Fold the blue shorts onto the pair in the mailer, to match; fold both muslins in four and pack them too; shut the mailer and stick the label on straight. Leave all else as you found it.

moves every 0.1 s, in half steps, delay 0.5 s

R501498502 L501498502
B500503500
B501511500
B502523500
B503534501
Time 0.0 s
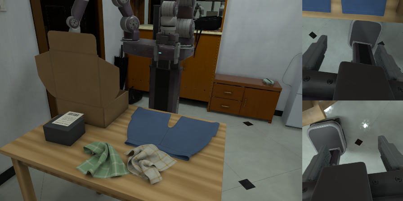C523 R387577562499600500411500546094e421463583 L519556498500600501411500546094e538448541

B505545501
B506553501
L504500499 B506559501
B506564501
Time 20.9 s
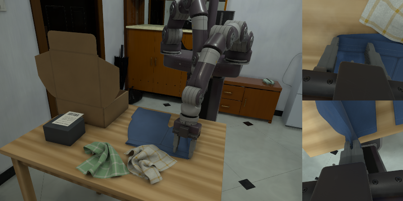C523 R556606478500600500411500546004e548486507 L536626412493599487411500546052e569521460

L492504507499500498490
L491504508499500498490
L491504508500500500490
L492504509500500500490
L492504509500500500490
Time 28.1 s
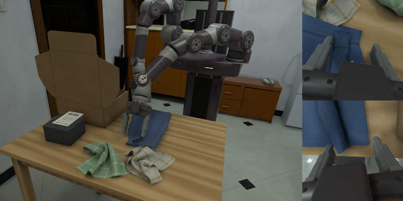C523 R490617506512591460406524525075e499498541 L485619432485585449403498525075e545531487

R518444506515502508500e513434481 L540440516510504497500e511458498
R516444507515502508500 L540442516510504497500
R518444508514502507500 L540442516510504497500
R518444508514502507500 L543442516510504497500
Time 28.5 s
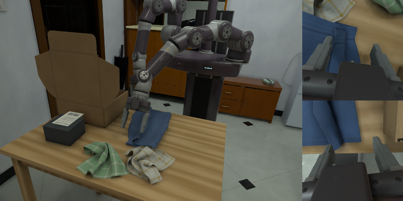C523 R488609508503594465405513527075e505490544 L486612435480586454404493527075e546520487

R515458505512502505500 L532454512507502496500
R510480502507500502500 L516478507
R503496500 L506494500502500499500
L503498500
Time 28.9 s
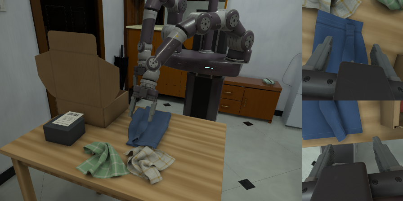C523 R491597510496597475405504530075e509476542 L494601438481590460405493529075e553506488

hold
R500496506500496500503 L507500508500508497500
R490492513503490500500 L512506516500522497500
R482490518506488500500 L514510522502530496503
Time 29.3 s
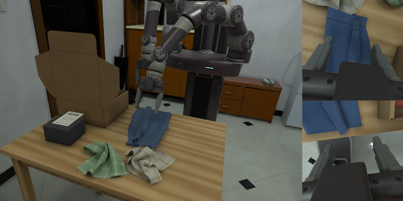C523 R493592510493598480405500530075e511470540 L498595440481591463405493530075e556499489

R479492518506486500500 L515510527500534494500
R479492518506486500505 L515510527500536494500
R479490521506486500500 L516510528502536493500
R481490521506486500500 L517510525502534493504
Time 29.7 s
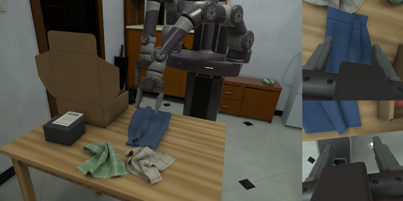C523 R492591511494598480404500527075e509469539 L499595441480591465407494537075e556498489

R480492520506486500500 L517512525502534496500
R480490520506484500504 L517512525502534496500
R480490520506484500500 L517512525502534493500
R480492520506486500500 L518510527502534493503
